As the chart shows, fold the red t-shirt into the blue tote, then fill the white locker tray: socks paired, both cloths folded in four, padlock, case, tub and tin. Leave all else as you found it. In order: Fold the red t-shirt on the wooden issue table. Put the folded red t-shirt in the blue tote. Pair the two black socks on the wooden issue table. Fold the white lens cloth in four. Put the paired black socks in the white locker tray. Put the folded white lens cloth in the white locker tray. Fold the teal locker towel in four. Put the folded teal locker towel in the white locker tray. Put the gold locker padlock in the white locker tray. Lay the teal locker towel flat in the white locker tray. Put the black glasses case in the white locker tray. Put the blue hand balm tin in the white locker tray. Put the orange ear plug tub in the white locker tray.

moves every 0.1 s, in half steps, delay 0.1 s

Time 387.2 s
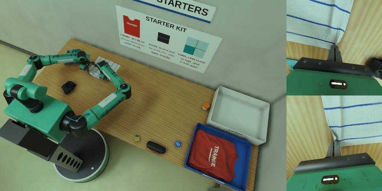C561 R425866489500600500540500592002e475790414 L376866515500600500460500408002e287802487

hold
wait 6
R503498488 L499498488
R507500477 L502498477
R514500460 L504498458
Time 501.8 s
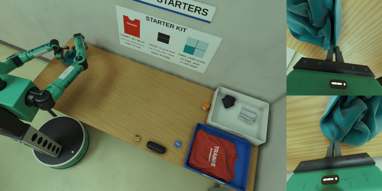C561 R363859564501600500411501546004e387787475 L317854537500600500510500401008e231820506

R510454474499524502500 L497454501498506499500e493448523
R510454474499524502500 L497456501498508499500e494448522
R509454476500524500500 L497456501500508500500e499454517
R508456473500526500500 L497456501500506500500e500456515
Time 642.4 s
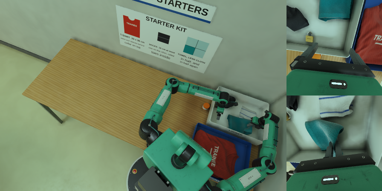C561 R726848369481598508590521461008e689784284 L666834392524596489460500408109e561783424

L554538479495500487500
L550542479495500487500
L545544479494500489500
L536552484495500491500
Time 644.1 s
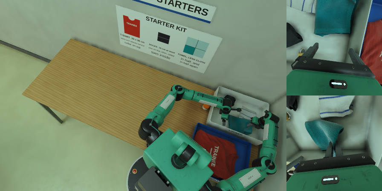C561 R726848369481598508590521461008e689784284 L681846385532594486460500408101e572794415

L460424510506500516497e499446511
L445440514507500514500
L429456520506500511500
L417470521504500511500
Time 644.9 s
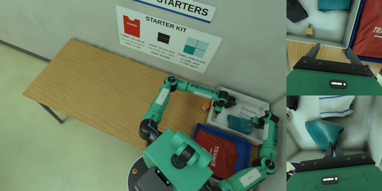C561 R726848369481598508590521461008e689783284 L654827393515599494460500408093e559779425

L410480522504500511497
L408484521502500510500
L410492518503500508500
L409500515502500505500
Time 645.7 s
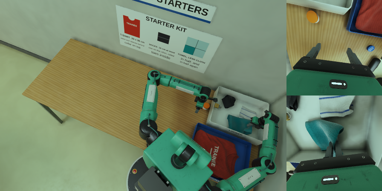C561 R726848369481598508590521461008e689784284 L617825401506600498460500408090e529776435

L411506511502500505500e423492504
L409506511
L409508511500500504500
L413502512500500504500
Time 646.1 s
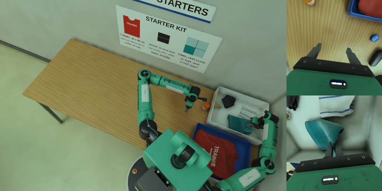C561 R726848369481598508590521461008e689784284 L598827404503600499460500408087e511775436

L416506509502500505500
L433504506
L454502503501500503500
L478500501
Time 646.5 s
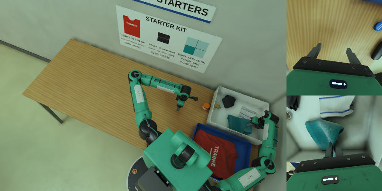C561 R726848369481598508590521461008e689784284 L583828406501600500460500408087e494775433

hold
hold
hold
R492492498
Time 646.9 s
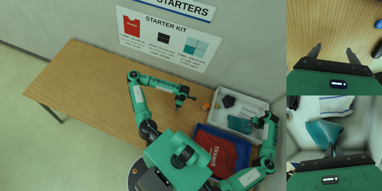C561 R726848369481598508590521461008e689784285 L581828406500600500460500408087e491775433

R486484502
R477474507
R468468512500500500500
R465464513499500497500e499480506
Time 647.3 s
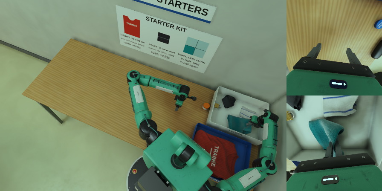C561 R722845370481598508590520461008e689783284 L581828406500600500460500408087e491775433

R464462512e500474504
R464462512e499478506
R464464512500500500500
R465462513499500497500
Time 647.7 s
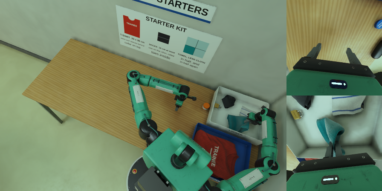C561 R715838373483598507590519461008e690778283 L581828406500600500460500408087e491775433

R465462513
R466462511
R468458512499500497500
R469458510
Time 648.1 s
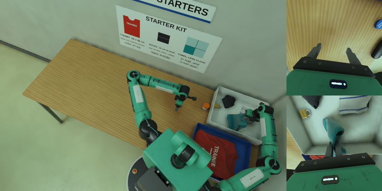C561 R708830377484599507590517461008e690775284 L581828406500600500460500408087e491775433

R469458510497500496500
R471458511498500495500
R471458511498500495500
R471460511498500495500
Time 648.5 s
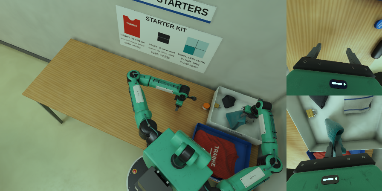C561 R702822380488599505591514460008e689770285 L581828406500600500460500408087e491775433

R471458511
R469458510499498497500e489472519
R467458509497500496500
R466456511498500495500
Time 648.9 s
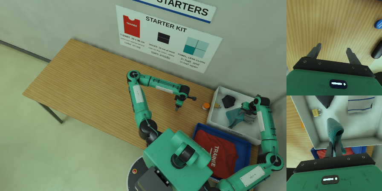C561 R696813382490599504591511461008e688765288 L581828406500600500460500408087e491775433

R464456512
R464454512
R462456511499500497500
R464456512
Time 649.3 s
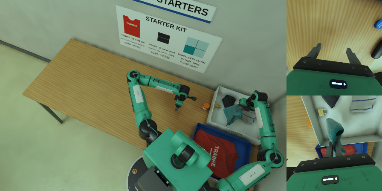C561 R689805386492600504591509460008e685760291 L581828406500600500460500408087e491775433

R463456514499500497500
R461460513
R458466514499500497500
R453478516e480486528
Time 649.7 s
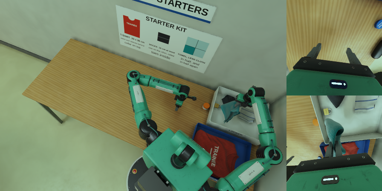C561 R681796389493600503591508460008e682756295 L581828407500600500460500408087e492775433

R450488517e480488528
R448496518e480494528
R447498519e478498527
R447498519
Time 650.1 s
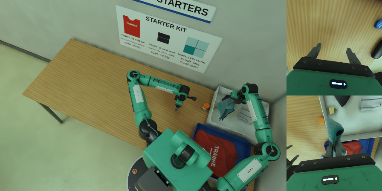C561 R670795393494600503591507460008e679753299 L581828406500600500460500408087e492775433

R445498519
R445498519
R445496519
R447498519
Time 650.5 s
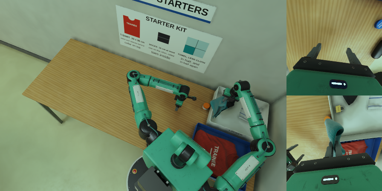C561 R659794398494600503591507460008e675753305 L581828406500600500460500408087e492775433

R447498519
R450504517
R459510512500500500500e478502523
R472524507e486508516
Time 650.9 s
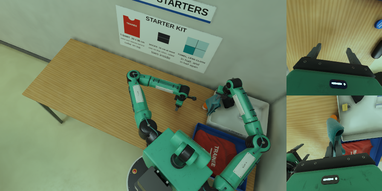C561 R649795403494600503591507460008e670753310 L581828407500600500460500408087e492775433

R486534502
R491542500
R494542499
R494542499
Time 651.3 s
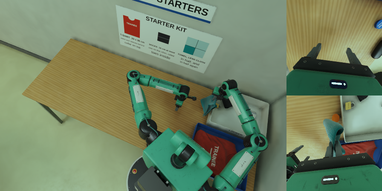C561 R646803404494600503591507460008e669756312 L581828406500600500460500408087e492775433

R494540499
R495532497 L499498497
R497520496
R499510497
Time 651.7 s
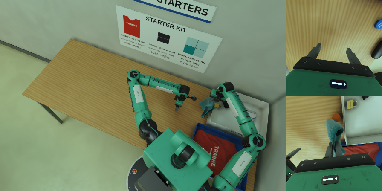C561 R644811405494600503591507460008e669761313 L581828407500600500460500408087e492775433

hold
hold
hold
hold
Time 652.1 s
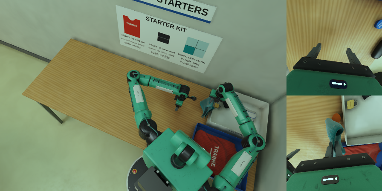C561 R644812405494600503591507460008e669762313 L581828407500600500460500408087e492775433

hold
R503498495
hold
hold
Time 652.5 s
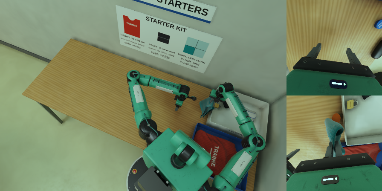C561 R645812405494600503591507460008e669762313 L581828407500600500460500408087e492775433

hold
hold
hold
hold
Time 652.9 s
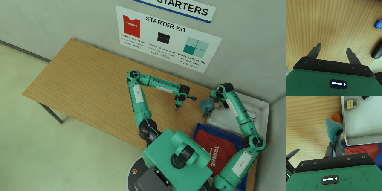C561 R645812405494600503591507460008e669762313 L581828407500600500460500408087e492775433

hold
hold
hold
hold
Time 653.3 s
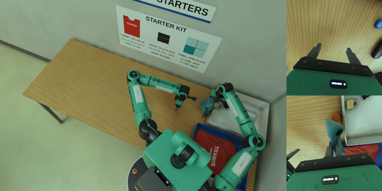C561 R645812405494600503591507460008e669762313 L581828407500600500460500408087e492775433

hold
hold
hold
hold
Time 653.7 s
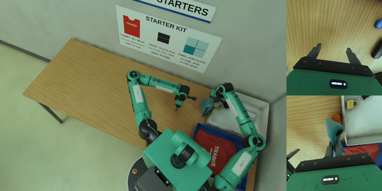C561 R645812405494600503591507460008e669762313 L581828407500600500460500408087e492775433

hold
hold
hold
hold
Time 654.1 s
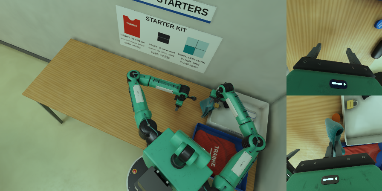C561 R645812405494600503591507460008e669762313 L581828407500600500460500408087e492775433

hold
hold
hold
hold
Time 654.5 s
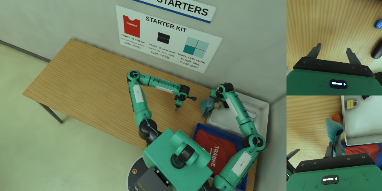C561 R645812405494600503591507460008e669762313 L581828407500600500460500408087e492775433

hold
hold
hold
hold
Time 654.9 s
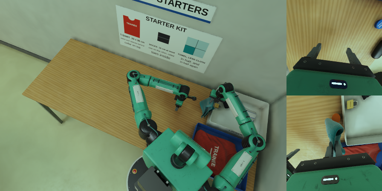C561 R645812405494600503591507460008e669762313 L581828407500600500460500408087e492775433

hold
R507498494500500500500
R516500490
R527502484501500503500e513500486
R535502481503500504500
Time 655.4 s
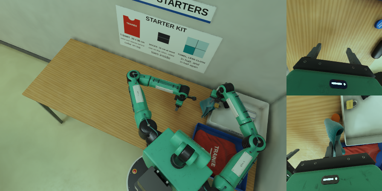C561 R646812404493600503591507460008e670762312 L581828407500600500460500408087e492775433

R541502479503500504500
R541504479502500505500
R540506481502500505500
R540506481502500505500
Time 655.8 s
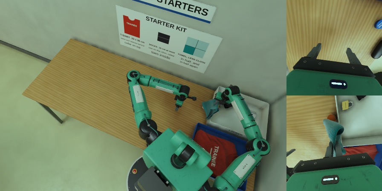C561 R654813400490599504591511460008e675763307 L581828406500600500460500408087e492775433

R538510480502500505500
R538514480504500506500
R535518481504500506500
R535520481504500506500
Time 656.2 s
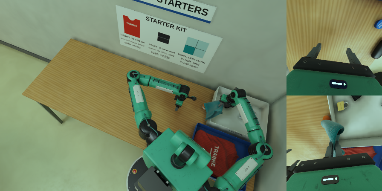C561 R662816397486599506591515461008e679767301 L581828407500600500460500408087e492775433

R533520482503500508500
R534522483503500508500e513518482
R532524484504500506500e511516481
R532526484504500506500
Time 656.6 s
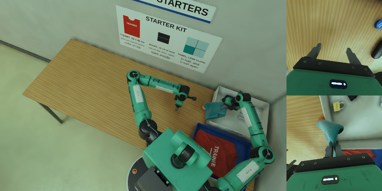C561 R669821394481598508590521461008e683771297 L581828407500600500460500408087e492775433

R529528485504500506500
R529528485504500506500
R527532484504500506500
R527530484504500506500
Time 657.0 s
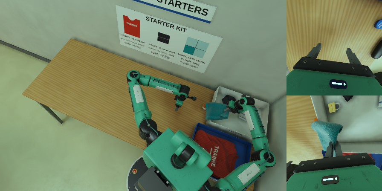C561 R675827391477597510589525462008e685775293 L581828407500600500460500408087e492775433

R529530485502500505500
R526532486502500505500
R524532487
R526534486
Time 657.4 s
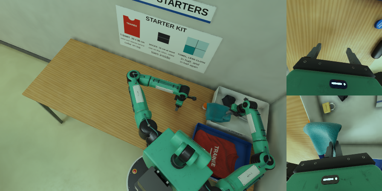C561 R681834389473596511588529462008e686780290 L581828407500600500460500408087e491775433

R529532485501500503500
R530530483
R533524482e501506494
R535518481e501506494
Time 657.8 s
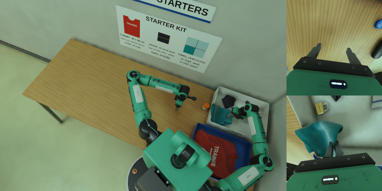C561 R687841386472595512587531462008e687784288 L581828407500600500460500408087e491775433

R538514480e501506498
R536516479501500498500
R538514480
R539514478
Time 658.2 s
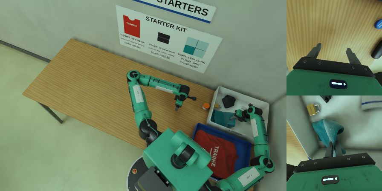C561 R695845383472595512588530462008e688785286 L581828407500600500460500408087e491775433

R541512479498502499500
R541512479499502497500
R539510478498500495500
R541508477
